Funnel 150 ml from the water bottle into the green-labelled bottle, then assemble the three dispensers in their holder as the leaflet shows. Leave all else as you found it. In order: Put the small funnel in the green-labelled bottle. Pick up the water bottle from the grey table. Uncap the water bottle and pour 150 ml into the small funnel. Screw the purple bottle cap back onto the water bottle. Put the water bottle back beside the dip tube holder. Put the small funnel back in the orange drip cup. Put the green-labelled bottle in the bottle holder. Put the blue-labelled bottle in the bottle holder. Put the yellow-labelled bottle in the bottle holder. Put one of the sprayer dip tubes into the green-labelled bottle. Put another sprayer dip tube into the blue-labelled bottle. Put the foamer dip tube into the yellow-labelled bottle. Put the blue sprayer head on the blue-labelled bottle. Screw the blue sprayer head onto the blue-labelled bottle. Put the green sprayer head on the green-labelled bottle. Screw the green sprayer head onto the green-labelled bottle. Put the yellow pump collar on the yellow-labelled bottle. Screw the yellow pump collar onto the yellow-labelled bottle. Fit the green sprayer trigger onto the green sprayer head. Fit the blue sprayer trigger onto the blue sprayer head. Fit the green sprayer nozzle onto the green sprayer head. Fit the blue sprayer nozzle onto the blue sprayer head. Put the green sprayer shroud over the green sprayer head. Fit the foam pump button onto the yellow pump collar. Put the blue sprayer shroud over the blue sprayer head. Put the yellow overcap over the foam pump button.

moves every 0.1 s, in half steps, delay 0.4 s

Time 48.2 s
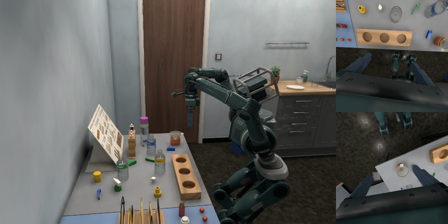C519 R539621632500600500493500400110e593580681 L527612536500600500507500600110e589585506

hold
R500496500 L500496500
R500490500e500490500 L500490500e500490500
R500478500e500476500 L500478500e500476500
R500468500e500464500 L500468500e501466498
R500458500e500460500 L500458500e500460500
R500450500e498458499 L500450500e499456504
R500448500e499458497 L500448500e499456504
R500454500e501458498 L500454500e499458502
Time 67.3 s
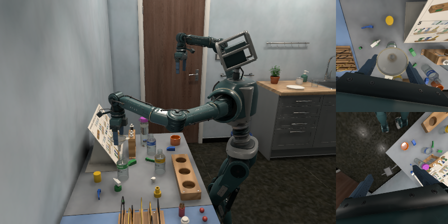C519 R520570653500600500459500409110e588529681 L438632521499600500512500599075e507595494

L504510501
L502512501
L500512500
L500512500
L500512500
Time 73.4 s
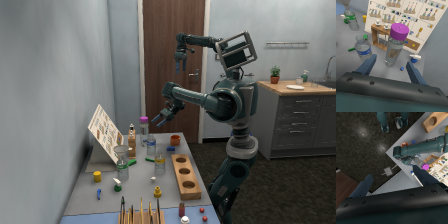C519 R520570653500600500459500409110e588528680 L474651621422549460455501589082e502584581

L498500492502500501500
L497500486
L495500489
L490504493
L474516488
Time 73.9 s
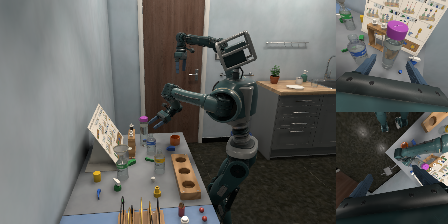C519 R520570653500600500459500409110e588528680 L471653620421547461455500590082e502586581

L458526477
L450532474
L452530475500500500486
L462524482
L471516486
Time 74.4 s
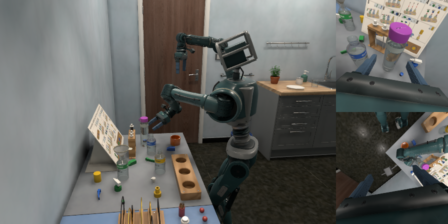C519 R520570653500600500459500409110e588528680 L468654617421547461455499590082e500586578

L482510491e493516486
L492506494e494512487
L497502498e497506493
Le498504496
hold
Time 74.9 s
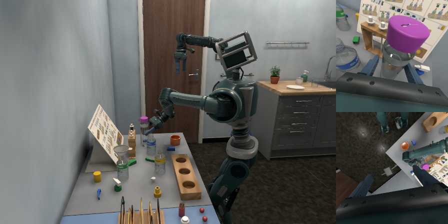C519 R520570653500600500459500409110e588528680 L456661612421547461455500589068e497590573

L500502500500500500460
L500502500500502500460
L502500501500502500460
L501500498500500500460
L500498500500500500490
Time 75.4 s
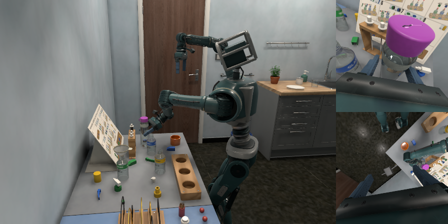C519 R520569653500600500460500409110e588528681 L455662611421547461455500589068e497592571

L500492500500500500490
L500480500500500500490
L500464500
L500456500
L500468500
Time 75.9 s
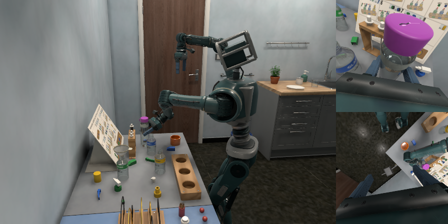C519 R520570653500600500459500409110e588528681 L455662611421547461456499590054e496592571

L500486500
hold
hold
R499498497500532500465e494506501 L508492510500532500500e496470481
R496498495500564500500 L517486518500564500500e488458446
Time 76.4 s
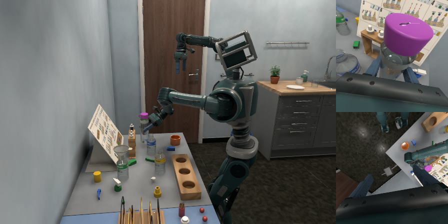C519 R520570653500600500459500409110e588528681 L455654611421547461456499590054e496588569

R489500491500576500500e492500487 L528480523500576500500e480474417
R483504486500576500500e483500489 L535482530500576500500e480498407
R478508486500578500500e481502489 L540486541500576500500e484510408
R478510486500578500500e480502487 L547496545500578500500e489522408
R479510484500576500500e482500481 L551500550502578501500e496526416
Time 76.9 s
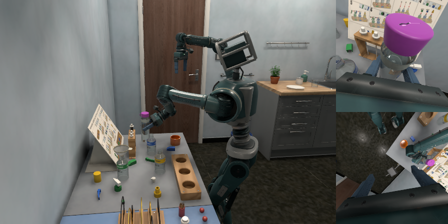C519 R519569653501600500440500420097e587528680 L457653613414547480478500597054e495583564

R477512485500576500500e479504484 L555506551502576501500e500526428
R477514485500578500500e481502482 L559510556500572500500
R476516486500578500500e479504484 L558512553500564500500
R476518486500576500500e479506484 L538506533499540502500
R477518485502576501500e481506482
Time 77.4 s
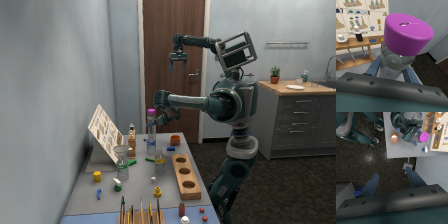C519 R514571649501600500402501479075e582528676 L468651624422547541547500588054e491586540

R475518483502578501500e478508486 L501500503
R475520483499578502500e478508486
R476520486499578502500e478510490
R477522487500576500500
R476522486500576500500e476510486
